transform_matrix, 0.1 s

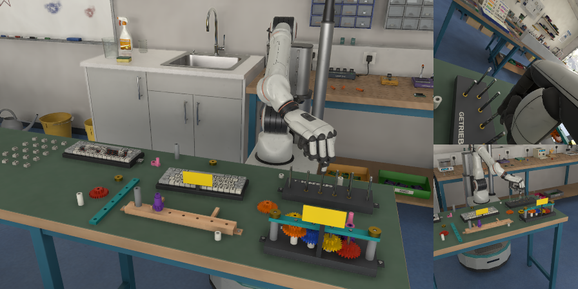R 481 218 961, 16 22 -96, 46 85 27, 0, tips 30 62 114, 24 68 177, 9 62 106, -14 57 94, -31 55 85. Base. Camera 1560 249 1513, -86 -30 -41, -32 95 0
matrix: -0.873 0.460 0.160 0.481 0.486 0.845 0.221 0.218 -0.033 0.271 -0.962 0.961; gripper: 0.000; thumb: 0.030 0.062 0.114; index: 0.024 0.068 0.177; middle: 0.009 0.062 0.106; ring: -0.014 0.057 0.094; little: -0.031 0.055 0.085
base: 0.000 0.000 0.000

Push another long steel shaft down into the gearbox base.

matrix: -0.873 0.460 0.159 0.482 0.486 0.846 0.219 0.218 -0.034 0.268 -0.963 0.949; thumb: 0.030 0.063 0.114; index: 0.024 0.069 0.177
